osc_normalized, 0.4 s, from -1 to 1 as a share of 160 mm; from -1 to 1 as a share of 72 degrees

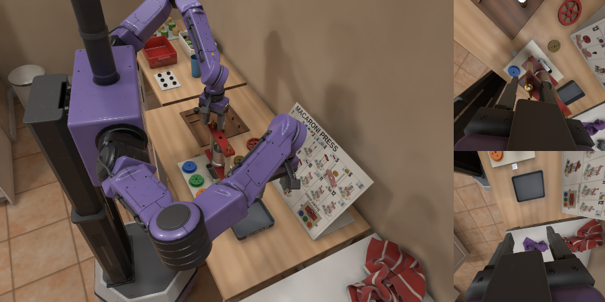R 439 -301 1108, -1 0 -100, 98 21 -1, 70. L 361 77 1019, 0 1 -100, 74 -67 -1, 46. Base. Camera 159 -769 1825, 20 64 -74, 97 -24 5

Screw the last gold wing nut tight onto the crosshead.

[0.000, 0.000, 0.000, 0.000, 0.000, 0.000, -0.48, 0.000, 0.000, 0.000, 0.000, 0.000, 0.000, 0.02, 0.000, 0.000, 0.000]
